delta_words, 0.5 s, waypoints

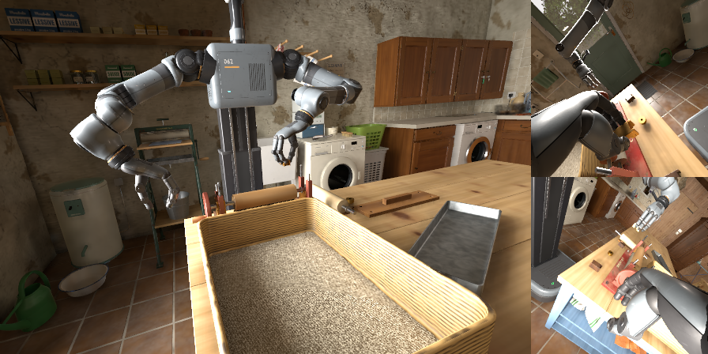R -306 230 615, 1 100 -1, 93 0 37, 34, tips 17 22 124, 26 72 125, 6 72 125, -15 72 121. L 57 176 830, -5 100 -2, 94 6 34, 19, tips 16 -29 123, 25 -64 125, 6 -65 125, -13 -57 120. Base. Camera 1163, -2 28 96, 100 6 0

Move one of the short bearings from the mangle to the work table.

R down 1 near 1 open 1t500500500i501500500r500500500 L left 13 down 115 away 17 cw 1 tipleft 1 close 15t502482494i499511497m500506498r500500500 B500500500
